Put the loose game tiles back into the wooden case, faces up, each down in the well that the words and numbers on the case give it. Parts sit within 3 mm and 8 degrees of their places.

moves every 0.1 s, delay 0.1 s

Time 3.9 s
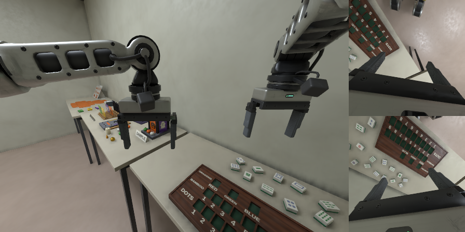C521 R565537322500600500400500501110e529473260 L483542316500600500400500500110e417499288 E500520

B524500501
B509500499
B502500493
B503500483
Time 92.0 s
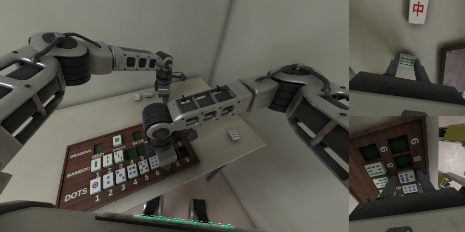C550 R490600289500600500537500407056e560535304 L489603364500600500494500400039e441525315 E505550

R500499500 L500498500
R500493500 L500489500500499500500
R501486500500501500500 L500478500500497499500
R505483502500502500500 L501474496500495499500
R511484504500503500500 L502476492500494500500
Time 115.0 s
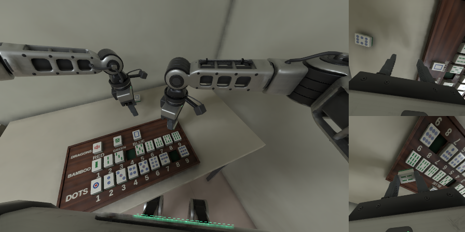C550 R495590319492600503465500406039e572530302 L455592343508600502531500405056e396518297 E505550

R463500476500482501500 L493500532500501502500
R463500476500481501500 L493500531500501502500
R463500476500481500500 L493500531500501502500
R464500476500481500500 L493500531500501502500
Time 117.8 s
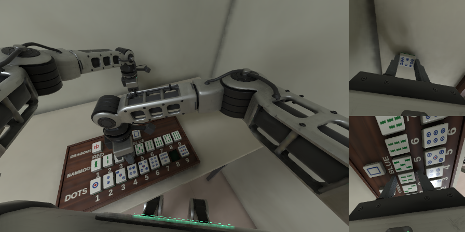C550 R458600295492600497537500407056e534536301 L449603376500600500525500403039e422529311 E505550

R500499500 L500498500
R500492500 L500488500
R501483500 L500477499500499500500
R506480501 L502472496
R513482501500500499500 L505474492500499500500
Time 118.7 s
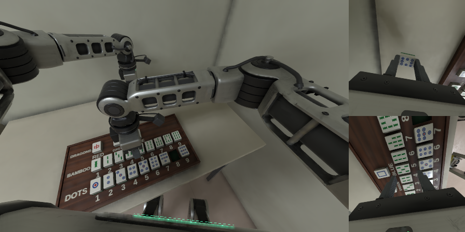C550 R471590295493600498537500407056e549530304 L453589367499600501528501404039e413518308 E505550

R554500504 L522499466499499499500
R554501503500500499500 L521500465499499500500
R554500503500500498500 L522499465500499500500
R554500503 L522500465500498500500
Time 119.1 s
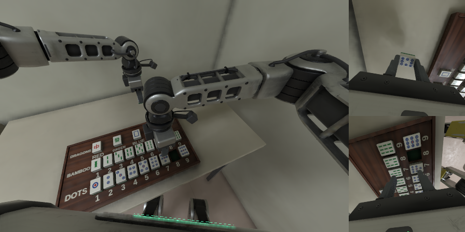C550 R491590297494600498537501407056e566529303 L461589354500600500529500404039e410516306 E505550

R553500504 L522500466
R553500504500500499500 L522500466499499500500
R554500504e548492475 L522500465499499500500
R554500504501500498500e547493471 L521500465e506494502
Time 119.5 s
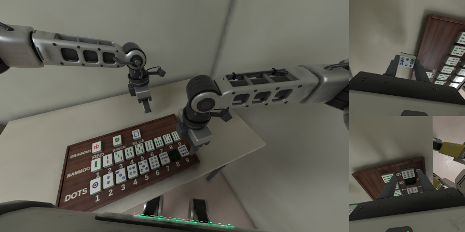C550 R517590298495600498537500407056e594527293 L472589337500600500532500405039e410514306 E505550

R553498503e545495467 L521500465500499500500e508493503
R553496503 L522500465e510493504
R554494504500500499500 L522500465500499500500
R554493504 L521500466500498500500
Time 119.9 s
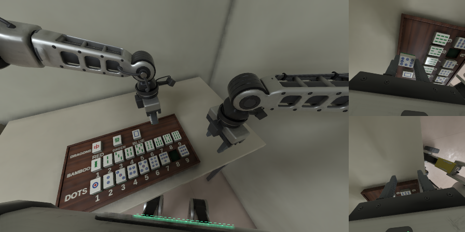C550 R540589300497600499537501407056e612525277 L481589322500600501533501406039e415511308 E505550

R553492503500500498500 L522500466
R553492504 L522500465499499500500
R553493504 L522500465499499500500
R553493503500500499500 L521502466
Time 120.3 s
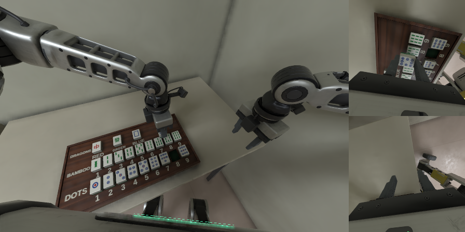C550 R563585301498600499537500407056e624524257 L490589307499600500535500406039e423510311 E505550

R548493503 L519504469500499499500
R541494503501500498500 L517507473500498499500
R529496502 L512509481
R518498502 L507510489
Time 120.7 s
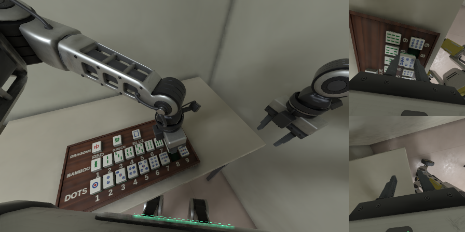C550 R582583302500600500537500407056e627524245 L498591295500600500537500407039e433512313 E505550

R508499501 L502507495
hold
L500500500
R500500500
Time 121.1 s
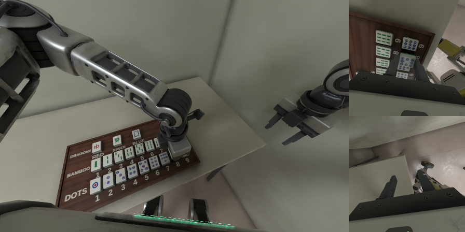C550 R585582302500600500537500407056e628524244 L499593293500600500537500407039e434513313 E505550

L500501500
L501507500
L501513500e506504501
L501514500
L500512500
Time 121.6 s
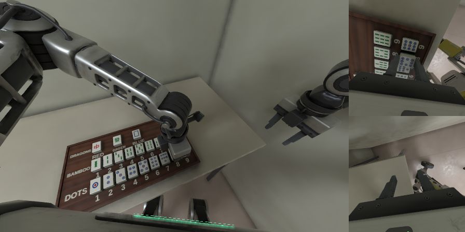C550 R585582302500600500537500407056e628524244 L499597293500600500537500407039e436515314 E505550

L500509500
L500506500500500500517
hold
hold
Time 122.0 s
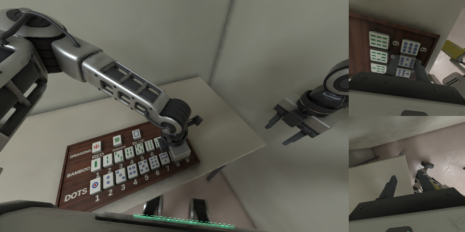C550 R585582302500600500537500407056e628524244 L499600292500600500537500407055e437516314 E505550

hold
L500499500
L500493500
L499486501
L495483502
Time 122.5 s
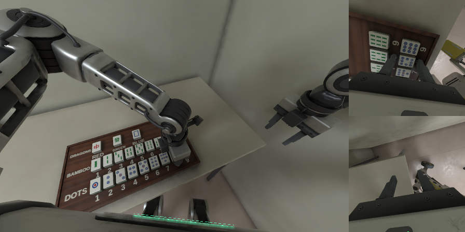C550 R585582302500600500537500407056e628524244 L499599292500600500537500407056e436516314 E505550

L490485504
L481488508
L471492512
L463493515
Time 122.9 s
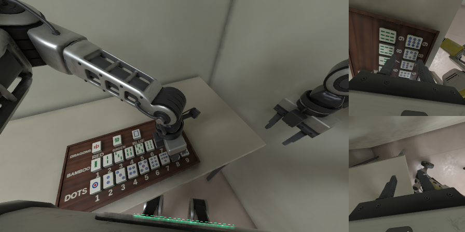C550 R585582302500600500537500407056e627524244 L495593294500600500537500407056e430512312 E505550

L459491517
L458486518
L457480518e454489472
L457477517
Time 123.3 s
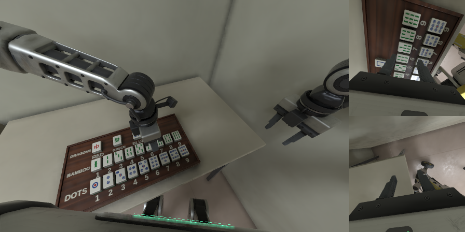C550 R585582302500600500537500407056e628524244 L478588302501600500537500407056e410510305 E505550

L459476517
L462479516
L467482514
L477487510
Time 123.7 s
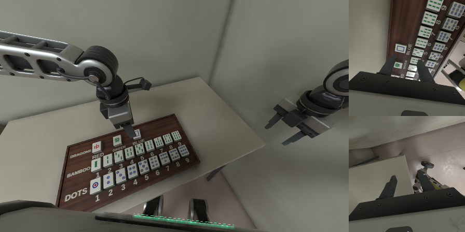C550 R585582302500600500537500407056e628524244 L461579309501600500537500407056e392508291 E505550

L486492506
L493496503
L498499501
hold
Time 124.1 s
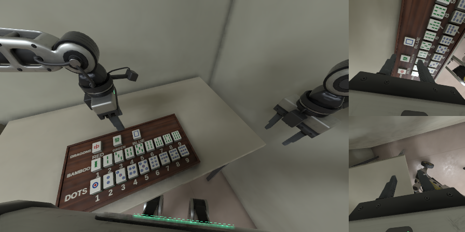C550 R585582302500600500537500407056e628524244 L453575312500600500537500407056e387508286 E505550

hold
hold
hold
hold
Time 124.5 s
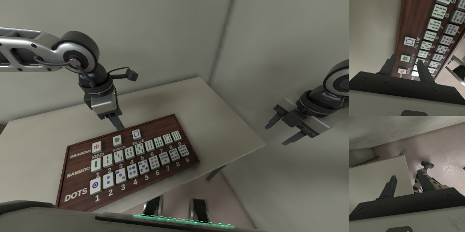C550 R585582302500600500537500407056e628524244 L453575312500600500537500407056e387508286 E505550

hold
hold
hold
hold
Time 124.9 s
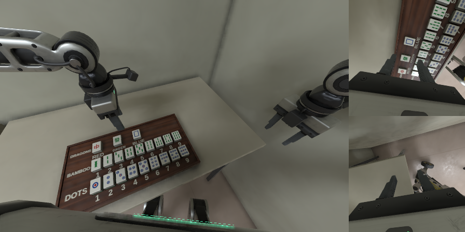C550 R585582302500600500537500407056e628524244 L453575312500600500537500407056e387508286 E505550

hold
hold
hold
hold
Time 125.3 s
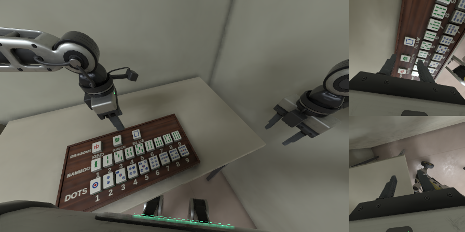C550 R585582302500600500537500407056e628524244 L453575312500600500537500407056e387508286 E505550

done
